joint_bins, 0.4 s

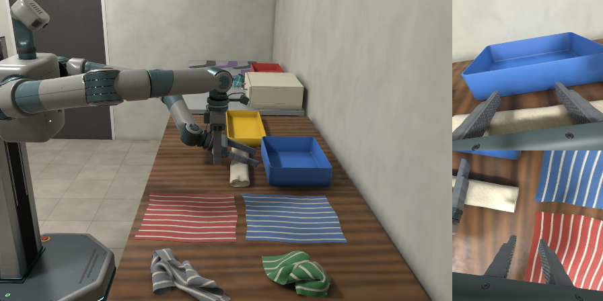R joints 107 31 -109 61 -73 88 28, 758 -309 129, 0 0 -100, -1 -100 0, 45. L joints 88 -2 -116 64 -161 59 107, 901 -76 35, 94 -1 -34, -1 -100 -1, 109. Torso joints 575. Base. Camera 753 -1606 676, 2 93 -37, 100 -2 2

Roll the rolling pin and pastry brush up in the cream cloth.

128 128 128 129 128 128 128 89 130 129 129 131 130 129 126 218 128 128 128 128
